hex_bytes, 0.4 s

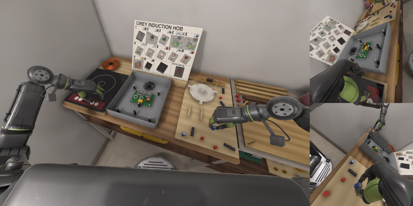R 277 455 186, 0 100 1, -95 0 31, 3, tips 16 34 124, 17 60 125, 7 44 67, -9 40 59, -21 40 53. L -317 444 341, 2 100 4, -90 4 -43, 37, tips 15 -21 124, 23 -73 125, 7 -72 125, -10 -40 66, -22 -39 60. Base. Head 3 55. Camera 555, 0 82 58, 100 0 0

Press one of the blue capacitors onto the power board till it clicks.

6EBC5B72B800800800FFF8008008008008008008018077D97FA8067F47FC80D7E47F97FE8048008008009DF800800800800800800800800800800800800800800800800800800800800
